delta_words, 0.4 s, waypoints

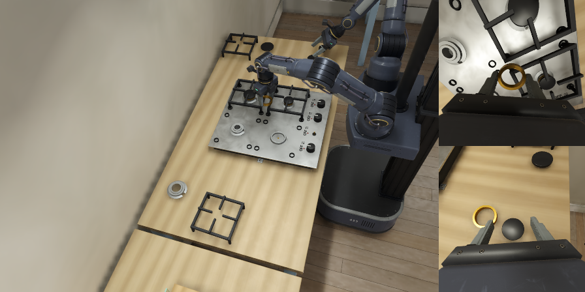R 364 1291 1571, -68 73 5, 7 0 100, 77. L 73 1223 1168, 1 100 0, 76 -1 65, 56. Base. Camera 2180, -9 80 60, 99 12 0

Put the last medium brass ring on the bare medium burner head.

R right 0 L left 106 down 16 near 69 tipaway 0 close 14
